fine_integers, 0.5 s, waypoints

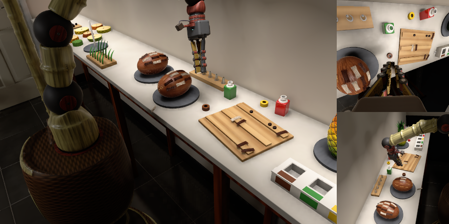R 565 -26 1018, -16 -37 -91, 10 -93 36, 11. Base. Camera 48 -921 1510, 30 77 -55, 90 -43 -11
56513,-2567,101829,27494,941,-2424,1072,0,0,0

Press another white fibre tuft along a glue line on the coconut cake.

55047,9379,101627,26361,1117,-3274,822,4,-3,-1
